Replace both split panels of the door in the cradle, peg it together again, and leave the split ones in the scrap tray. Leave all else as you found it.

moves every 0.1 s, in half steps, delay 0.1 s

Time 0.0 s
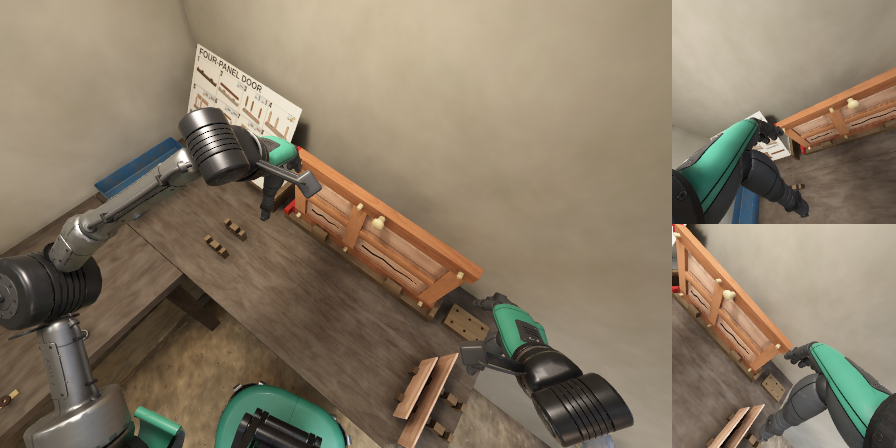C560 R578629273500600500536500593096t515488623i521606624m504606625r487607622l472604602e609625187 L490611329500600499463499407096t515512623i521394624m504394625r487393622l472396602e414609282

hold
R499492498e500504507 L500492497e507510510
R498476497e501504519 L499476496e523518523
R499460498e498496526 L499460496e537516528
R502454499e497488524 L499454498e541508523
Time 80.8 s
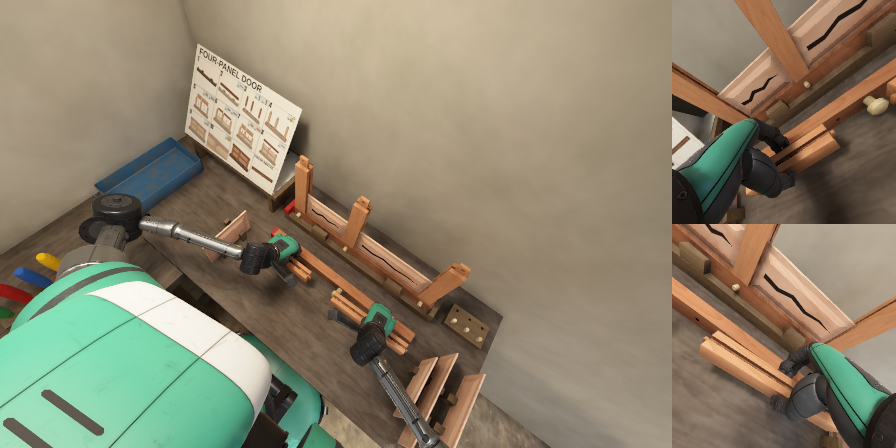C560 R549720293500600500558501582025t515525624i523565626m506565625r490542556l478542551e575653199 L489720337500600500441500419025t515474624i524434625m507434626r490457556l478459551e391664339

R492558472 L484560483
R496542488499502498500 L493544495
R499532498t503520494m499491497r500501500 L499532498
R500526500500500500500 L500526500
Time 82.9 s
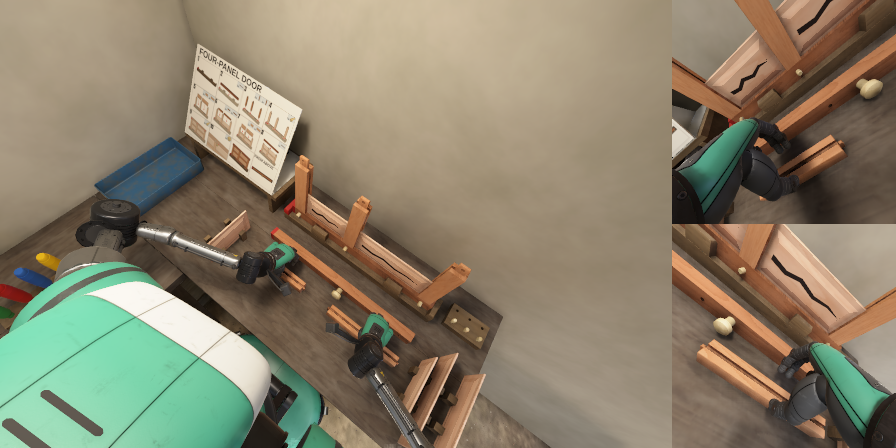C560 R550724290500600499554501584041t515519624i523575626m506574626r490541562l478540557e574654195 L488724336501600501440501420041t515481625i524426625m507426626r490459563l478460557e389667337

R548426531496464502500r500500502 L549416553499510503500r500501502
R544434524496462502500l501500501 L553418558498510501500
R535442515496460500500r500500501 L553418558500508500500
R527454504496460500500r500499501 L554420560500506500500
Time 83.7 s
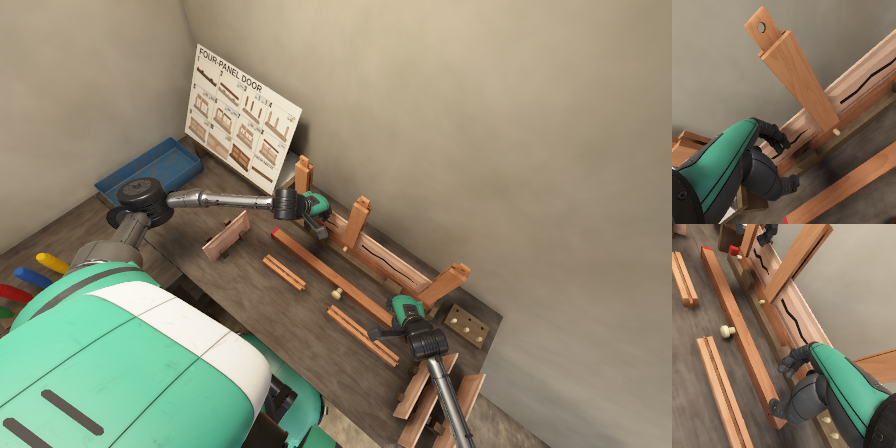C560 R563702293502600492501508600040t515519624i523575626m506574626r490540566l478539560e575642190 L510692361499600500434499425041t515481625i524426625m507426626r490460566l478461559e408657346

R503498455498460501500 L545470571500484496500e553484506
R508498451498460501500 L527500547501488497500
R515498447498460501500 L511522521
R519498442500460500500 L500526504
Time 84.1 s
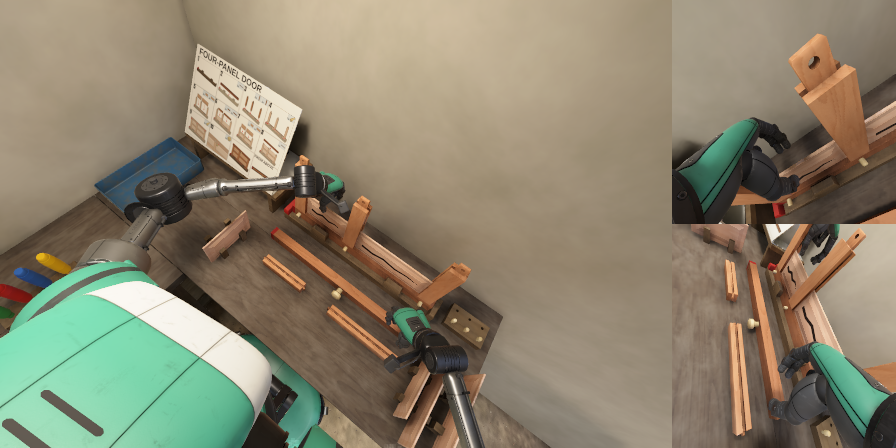C560 R564702283503600492473509596040t515519624i523575626m506574626r490540566l478539560e573638182 L518688373500600499440500420041t515481625i524426625m507426626r490460566l478461559e419654348

R524496442501460502500
R528494442501460502500
R530496441499460503500
R532496437499460503500
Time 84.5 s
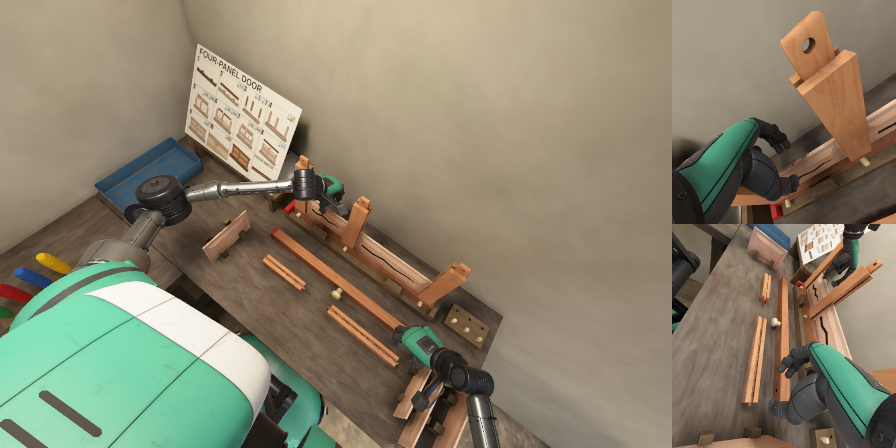C560 R569701271504600494447507584040t515519624i523575626m506574626r490540566l478539560e569634175 L518690374501600500440500420041t515481625i524426625m507426626r490460566l478461559e419655347

R534496437501460502500
R536498436501460502500
R534502441499462503500
R526516459499474503500
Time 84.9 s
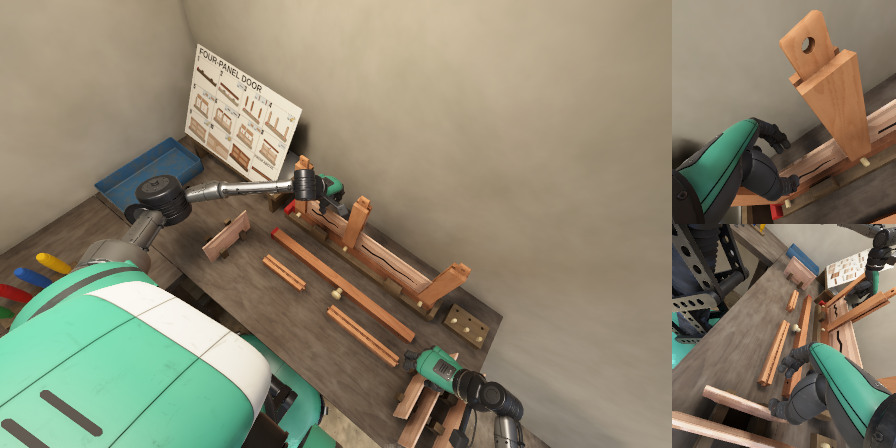C560 R577700258503600496425505566040t515519624i523575626m506574626r490540566l478539560e567632171 L518690374501600500440501420041t515481625i524426625m507426626r490460566l478461559e419655347

R512530480500488500500
R503524494500496500500
hold
hold
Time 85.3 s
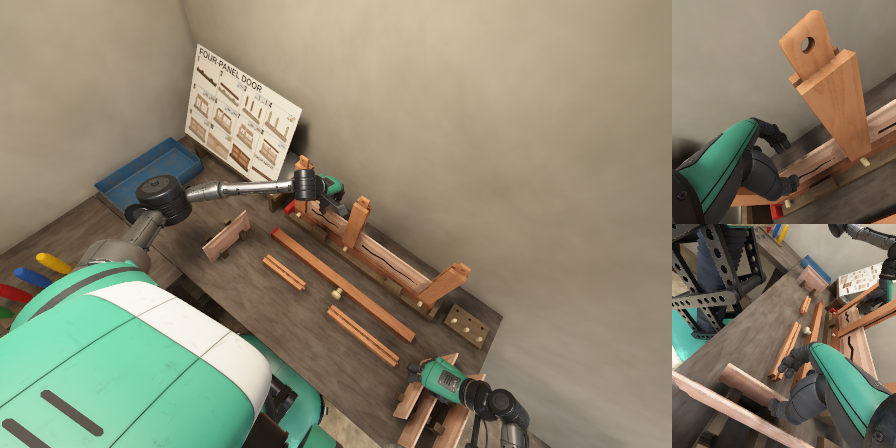C560 R579705254503600496419504559040t515519624i523575626m506574626r490540566l478539560e567632171 L518691374501600500440500420041t515481625i524426625m507426626r490460566l478461559e419655347

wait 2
Rt500502500i498494500m498494500
Ri499496501m498496501
Ri499496501m498496501
Ri500496501m499496501
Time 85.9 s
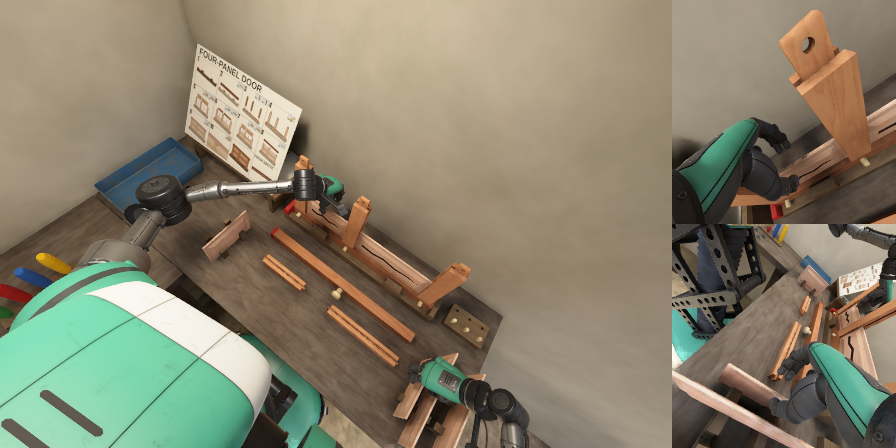C560 R579705254503600496419504559035t515521624i522571627m504570626r490540566l478539560e567632171 L518691374501600500440501420041t515481625i524426625m507426626r490460566l478461559e419655347

Ri500495500m500495500
Ri499494500m500494500
Ri499493499m500494499
Ri499493499m500494499
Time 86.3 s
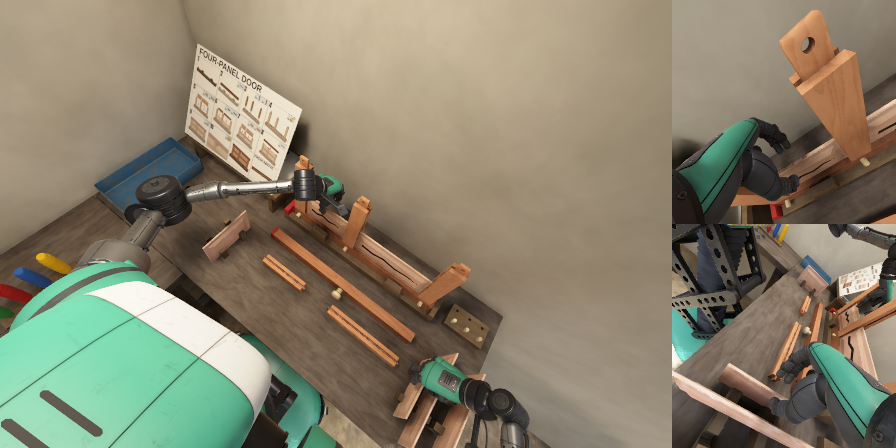C560 R579705254503600496419504559029t515521625i521565627m504564627r490540566l478539560e567632172 L518690374501600500440501420041t515481625i524426625m507426626r490460566l478461559e419655347

Ri500494499
Ri500497499
Rm500499499
hold
R500502500 Lt500496500i500503500m499504500
R500508500 L499508498t500494500i500505500m499506500
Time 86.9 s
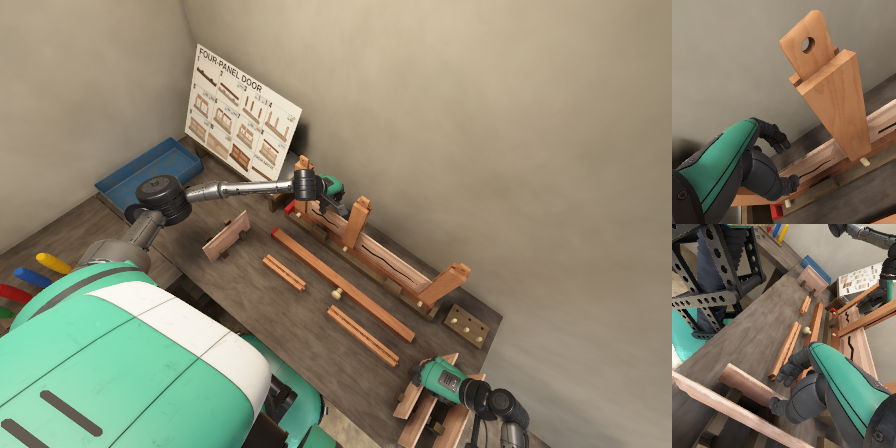C560 R579705254503600496419504559022t515521625i521558625m504558625r490540566l478539560e567632172 L518690374501600500440501420041t515481625i524426625m507426626r490460566l478461559e419655347

R502516499 L499516498499500498500i500505500m500506500
R502528499497500499500 L500530500t500495500i500505500m500506500
R500538500 L500538500t500495500i500505500m500505500
R500542500 L500542500t500496499i499502500m500502499
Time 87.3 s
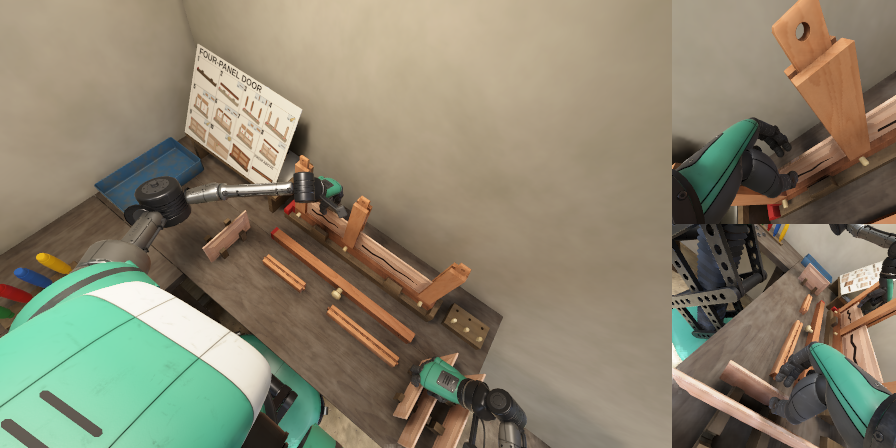C560 R579708254503600496419505559022t515521625i521558625m504558625r490540566l478539560e567633172 L518694374502600500440501420028t515475625i524431625m506432626r490460566l478461559e418657347

R500540500 L500538500t501487496i499507498m500506497r500500498l501500499
R500530500 L499530498t500497499i500502499m500502499r500500501l501500500
R500520500 L500520500t500492498i500505499m500505499r500500499l501500499
R500510500 L500510500t501488497i499506499m500506499r500500497l500500497
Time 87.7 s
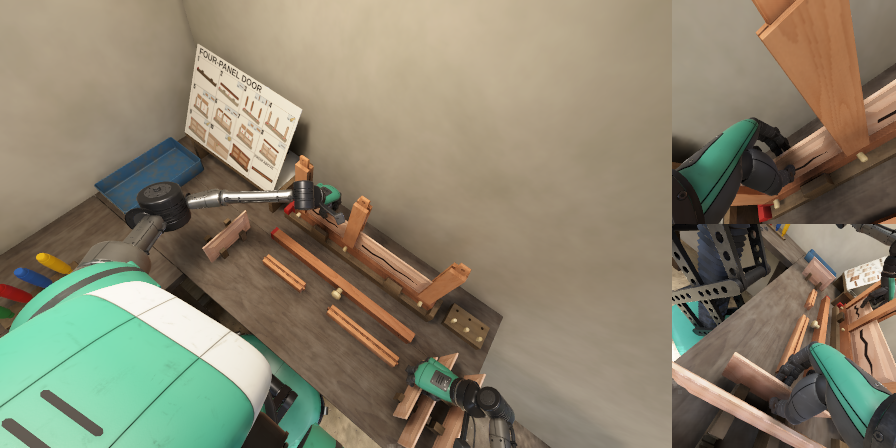C560 R579716254503600495419505559022t515521625i521558625m504558625r490540566l478539560e569635174 L518702373502600499440500420013t516466623i523438624m506438624r490460565l479461559e417660346

Lt501489497i499505499m500505498r500500497
R500500500 L500502500t500492498m500504499r500500497
Lt500496499i500501500m500502499r500500497l501499498
Lt500498502i498506500m498508499l501499498
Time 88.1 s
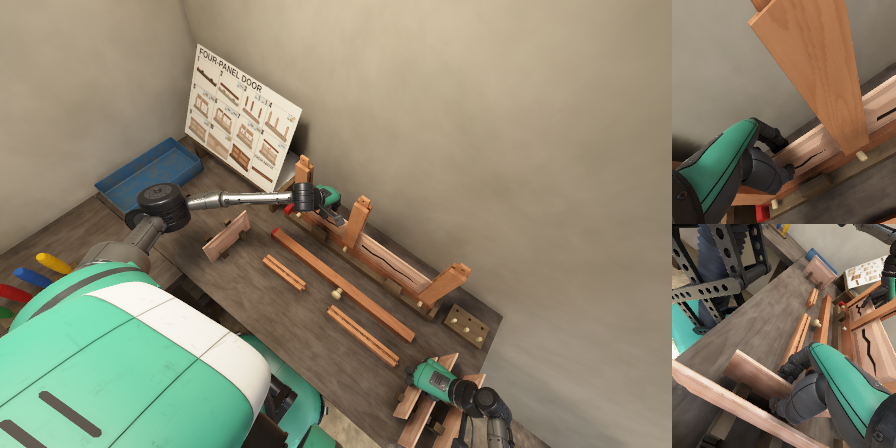C560 R579718254503600495419505559022t515521625i521558625m504558625r490540566l478539560e569635175 L518703373502600500440501420010t516465623i523440624m506440624r490460562l479461556e417660346

Lt502483496i498509498m498511495
Lt502481495
Li499506497m500508495
hold
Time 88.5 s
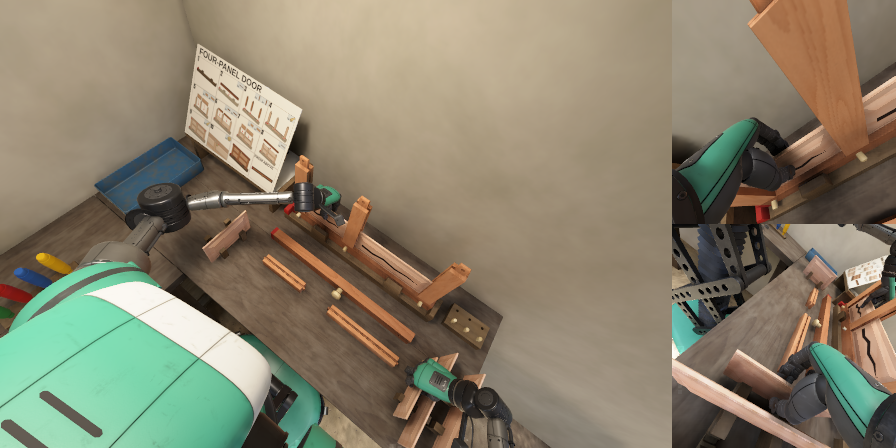C560 R579718254503600495419505559022t515521625i521558625m504558625r490540566l478539560e569635175 L518703373502600500440501420009t515465625i522442625m504442624r490460560l479460554e418660346

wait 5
Rt501514500i499488495m501488494
Rt502520497
Rt502520496i500489495m501489493
Rt503525493i500488494m501489493
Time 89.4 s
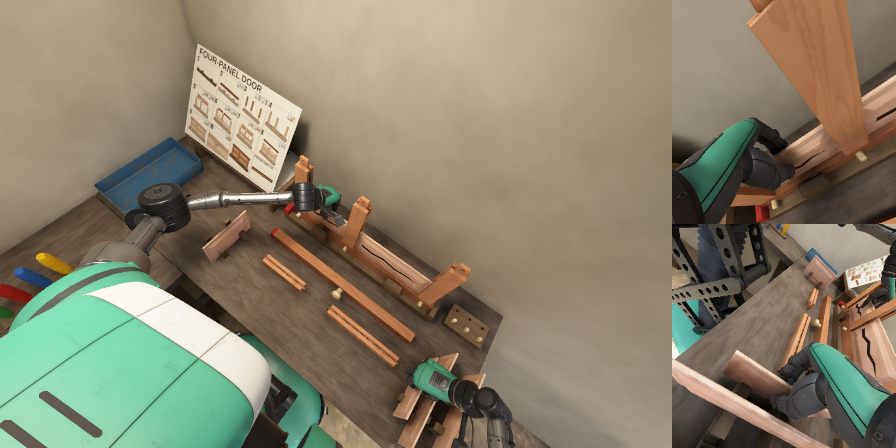C560 R579718254503600495419505559010t516527625i520552623m504552622r490540566l478539560e569635175 L518703373502600499440501420009t515465625i521441624m504441624r490460560l479460554e418660346

Rt503525492
Rm500489493
hold
hold
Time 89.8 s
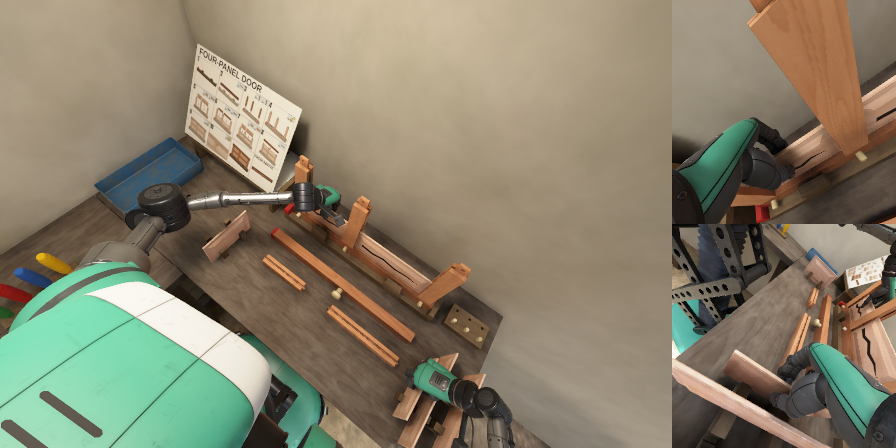C560 R580718254503600495419505559008t517528625i523551623m506551621r490540566l478539560e569635175 L518703373502600499440501420009t515465625i521441624m504441624r490460560l479460554e418660346

hold
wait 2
R499498503
hold
hold
